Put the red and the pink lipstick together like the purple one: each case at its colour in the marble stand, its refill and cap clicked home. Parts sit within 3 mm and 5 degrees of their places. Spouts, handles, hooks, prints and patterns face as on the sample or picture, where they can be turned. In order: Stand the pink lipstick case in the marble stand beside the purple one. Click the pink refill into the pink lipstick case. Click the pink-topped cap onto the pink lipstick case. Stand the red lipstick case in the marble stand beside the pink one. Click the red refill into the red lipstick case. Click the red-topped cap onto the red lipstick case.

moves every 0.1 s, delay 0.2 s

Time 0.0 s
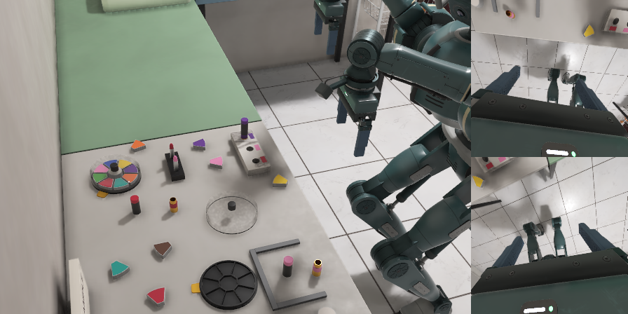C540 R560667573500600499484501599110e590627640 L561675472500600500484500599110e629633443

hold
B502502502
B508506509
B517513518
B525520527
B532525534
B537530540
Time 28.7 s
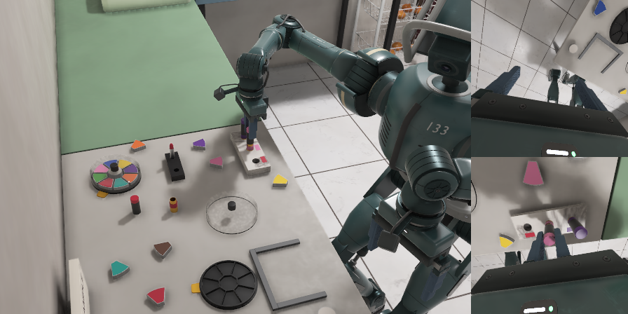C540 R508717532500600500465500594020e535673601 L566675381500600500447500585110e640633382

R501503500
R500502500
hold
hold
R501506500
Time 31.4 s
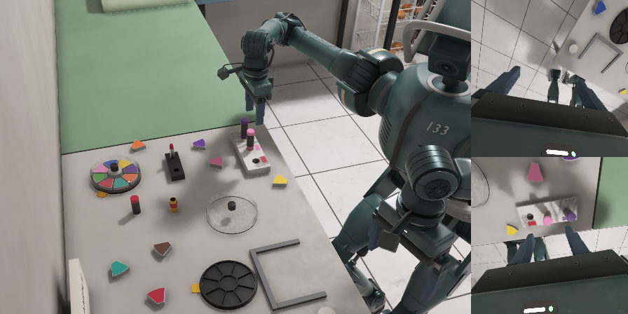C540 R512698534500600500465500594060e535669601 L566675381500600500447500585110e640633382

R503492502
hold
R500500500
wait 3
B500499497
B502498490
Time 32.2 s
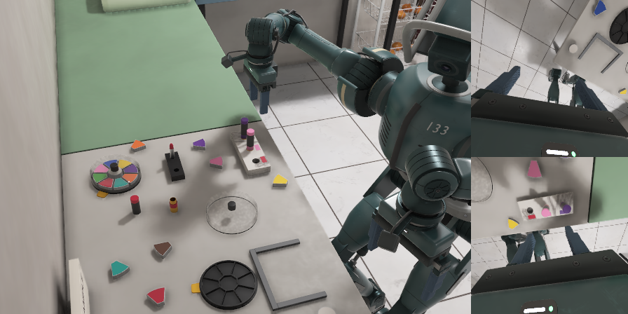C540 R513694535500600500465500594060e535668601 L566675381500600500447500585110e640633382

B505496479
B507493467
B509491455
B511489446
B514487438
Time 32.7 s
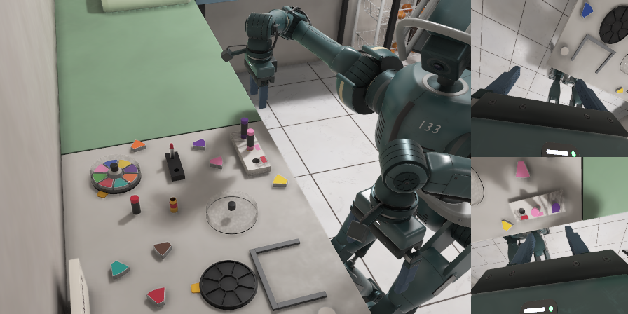C540 R513694547500600500474500597060e541668610 L551675388500600500455500589110e625633382

B515486432
B516485426
B516484423
B516483420
B516483420
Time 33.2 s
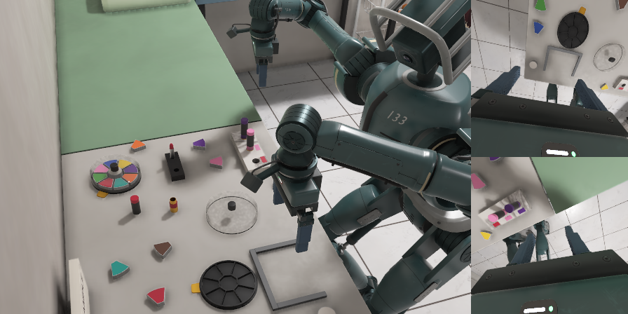C540 R518694577500600500499500600060e561668631 L515675413501600500479500598110e584633389

B516483422
B516484425
B515486430
B513487437
B511489445
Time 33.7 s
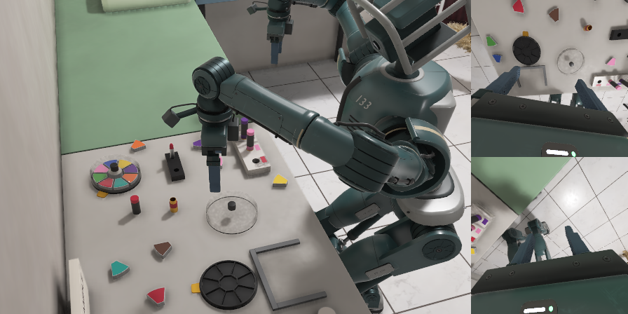C540 R533694608500600500528500596060e589668647 L483675452501600500507500600110e543633409

B510490454
B508493464
B506495475
B503498487
hold
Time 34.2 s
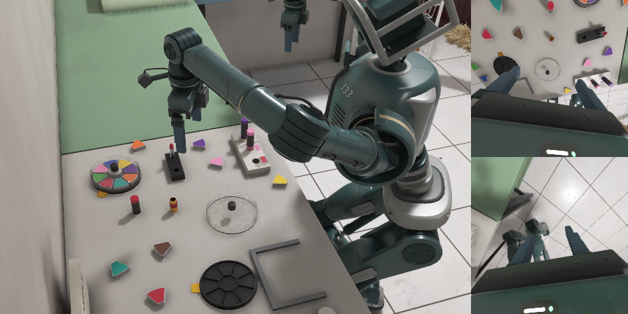C540 R544694623500600500543500590060e607668653 L471675477501600500523500597110e523633425

hold
hold
hold
hold
L498507499500500500460
L496516499500500500460
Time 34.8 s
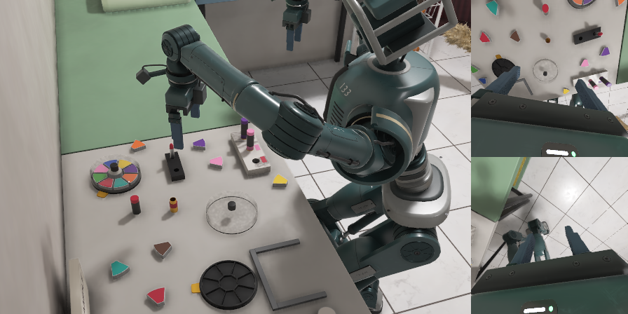C540 R545694623500600500543500590060e607668653 L470675478500600500524500597110e522633425

L492530499500500500460
L488541498500500500460
L486549498500500500460e487524494
L486551498500500500460e487524495
L486551498500500501463e487525496
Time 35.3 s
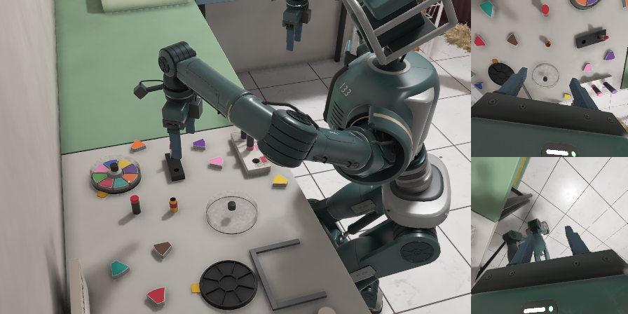C540 R545694623500600500543500590060e607668653 L467689477501600500524500597076e518640423

L487549498e488526497
L489543498
L491536498
L493527499
L496521499
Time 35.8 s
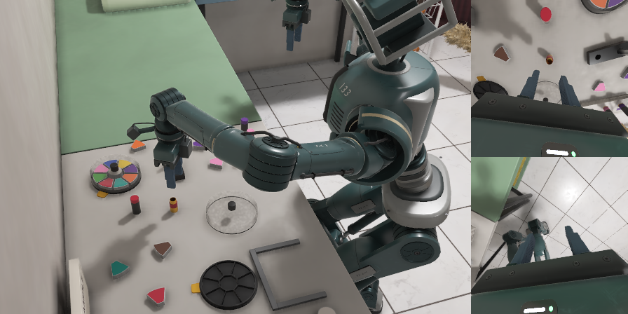C540 R545694623500600500543500590060e607668653 L460714476500600499524501597034e512652423

L498513500
L499506500
hold
L500500500
hold
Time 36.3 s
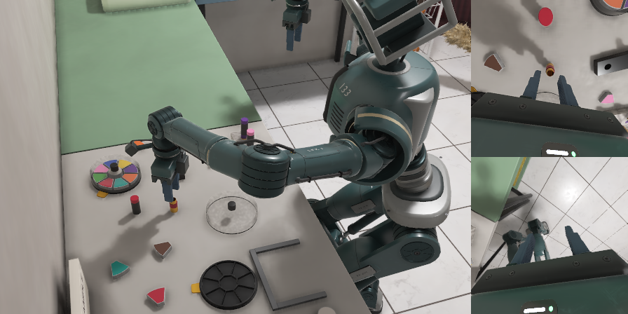C540 R545694623500600500543500590060e607668653 L459722476500600500524501597034e510654423

hold
L501506500
L501513501
L501518501
L500519501500500500493
L500515500
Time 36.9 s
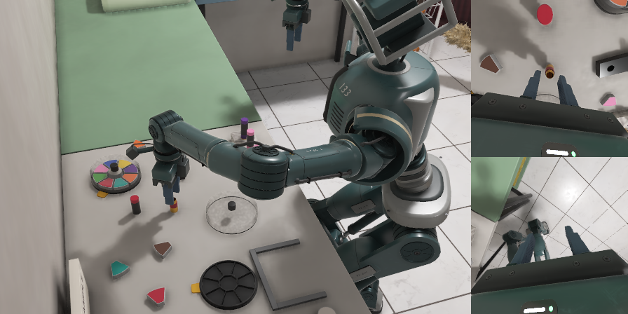C540 R545694623500600500543500590060e607668653 L459727476500600500524501597034e510656423

L500509500
L500504500
hold
hold
L500499500500500500486
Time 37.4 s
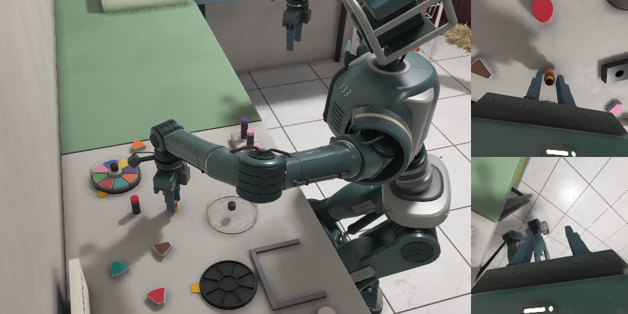C540 R545694623500600500543500590060e607668653 L459731476500600500524500597027e509658423

hold
hold
L500500500
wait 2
L501493500500500500490e501494501
L502484502
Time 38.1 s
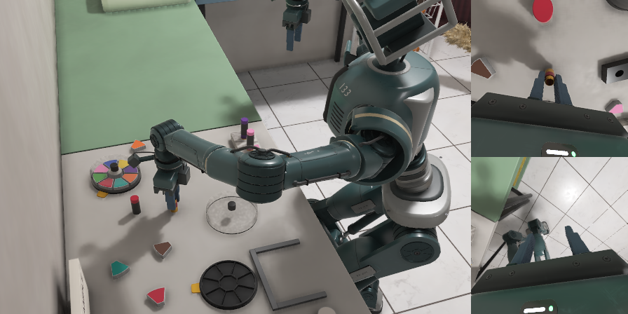C540 R545694623500600500543500590060e607668653 L459731476500600500524500597019e509658423

L509473508
L519468515
L528472523
L535481529
L538489532e501486508
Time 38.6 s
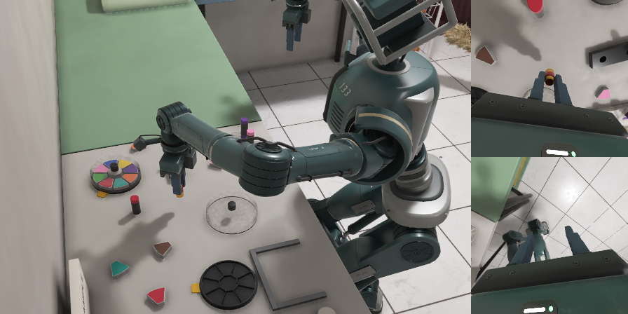C540 R545694623500600500543500590060e607668653 L466718482499600500524501597019e511652423

L540494533e499486511
L540497534e497487514
L540498534e496488517
L540498534e495488521
L540498534e494487524
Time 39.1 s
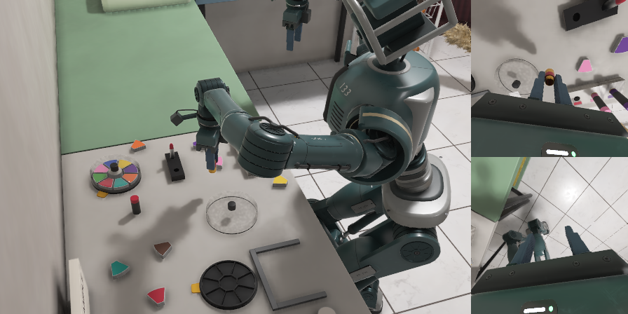C540 R545694623500600500543500590060e607668653 L487715499499600499524501597019e511645430

L540500534e494487527
L538504532e494489530
L532510527e493493528
L524515520e493498524
L514518512e494502516
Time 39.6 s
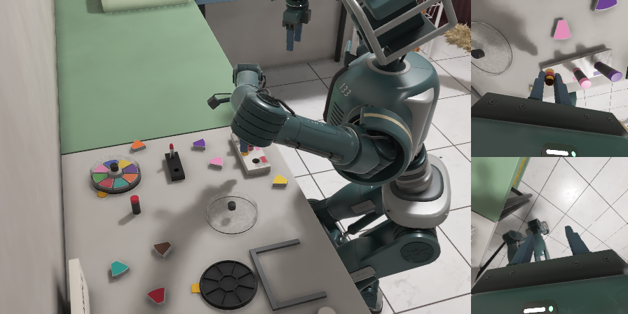C540 R545694623500600500543500590060e607668653 L508716516500600499524501597019e507638445

L505517505
L501512501
L500507500
L500503500
hold
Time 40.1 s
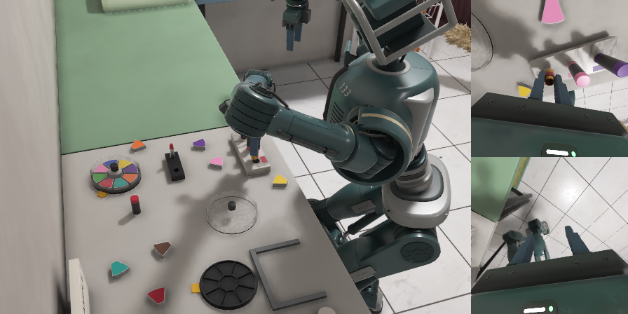C540 R545694623500600500543500590060e607668653 L512723519500600500524500597019e505640450

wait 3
L500500499
L502501497
L503502497
L502503499
L500504500
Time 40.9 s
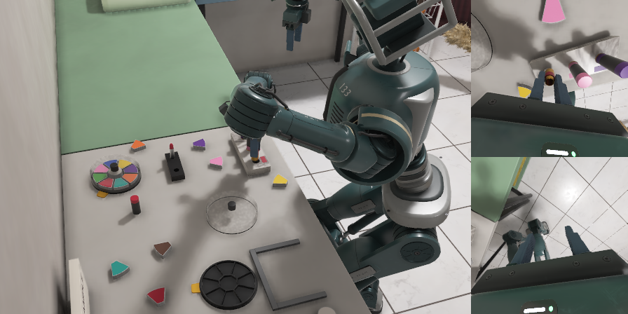C540 R545694623500600500543500590060e607668653 L512724518500600500524500597019e505640449

L500505500
L500505500
L500505500
L500505500
L500505500
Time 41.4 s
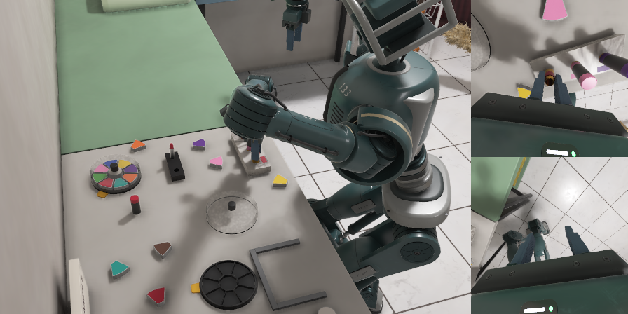C540 R545694623500600500543500590060e607668653 L512726518500600500524500597019e504641450

L500505500
L500505500
L500504500
hold
hold
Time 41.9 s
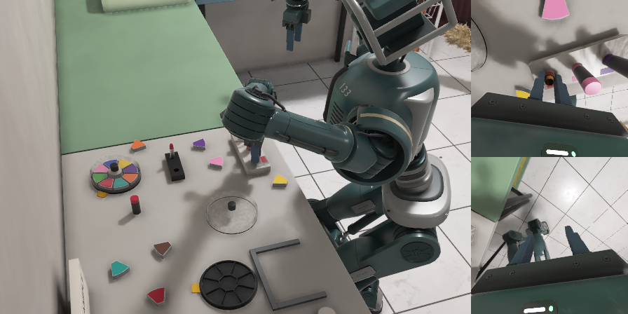C540 R545694623500600500543500590060e607668653 L512729518500600500524500597019e504643451

hold
L500499500500500500515
hold
hold
hold
hold
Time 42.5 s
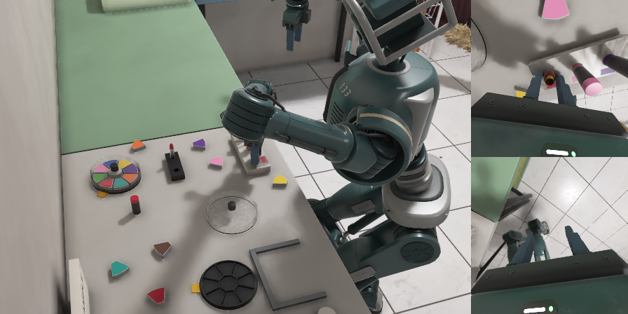C540 R545694623500600500543500590060e607668653 L512729518500600500524500597034e504643451

hold
L500493499
L499484499
L492475500e507490492
L481470501e507490492
L467473503e503497494
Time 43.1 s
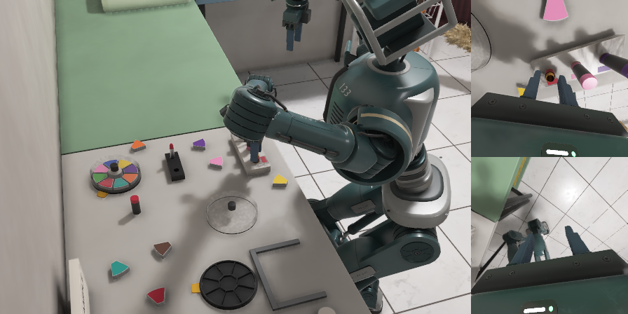C540 R545694623500600500543500590060e607668653 L511723518500600500524500597034e505640449

L456481503500500500493e498504499
L449488504e495507504
L448491504e494507507
L448494504500500500500e492509512
L448496504e491510515
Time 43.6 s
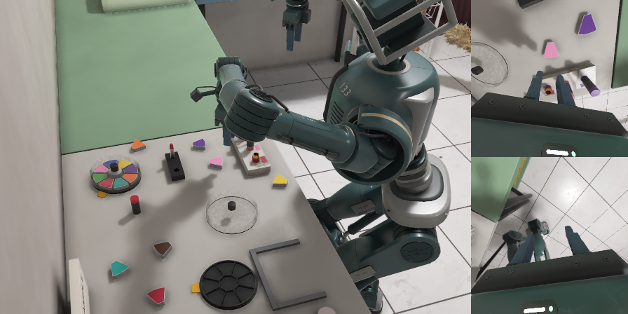C540 R545694623500600500543500590060e607668653 L488713520500600500524500597027e505642449

L448498504e491511518
L449499504e491512521
L455502503e492513521
L463504503e493512520
L474508502
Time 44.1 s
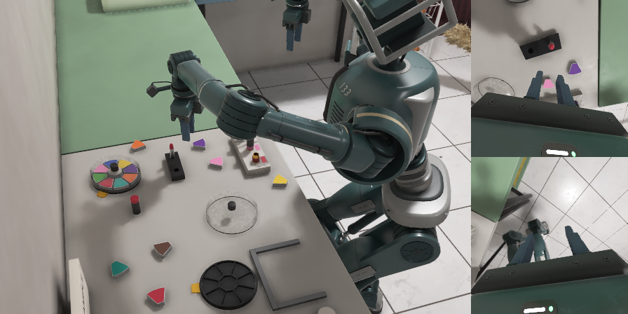C540 R545694623500600500543500590060e607668653 L461712522501600500524500597027e500648458

L484511502
L492510501
L498505501
L500502500
hold
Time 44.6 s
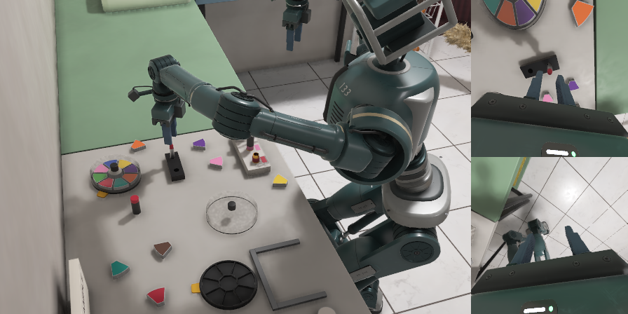C540 R545694623500600500543500590060e607668653 L453716523500600500524500597027e498652463

hold
hold
L500506500
L500513500
L500520500
L500521500500500500493
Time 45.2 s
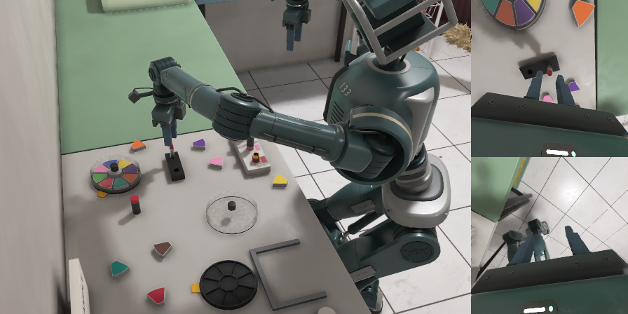C540 R545694623500600500543500590060e607668653 L453719523500600500524500597027e498653463

L500516500
L500509500
hold
L500501500
L500500500500500500480
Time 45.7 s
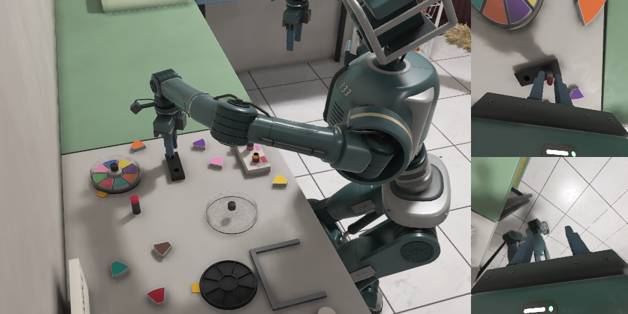C540 R545694623500600500543500590060e607668653 L453726523500600500524500597020e497657463

hold
hold
hold
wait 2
L500492500
L500483500
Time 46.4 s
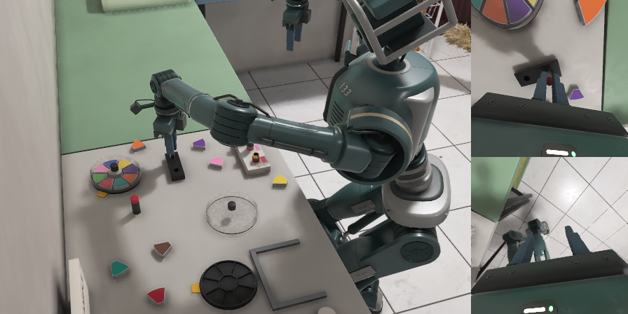C540 R545694623500600500543500590060e607668653 L453726523500600500524500597011e497657463

L503469500
L507458499e508478497
L518454499e511473492
L529459498e512474486
L539470497e512478480
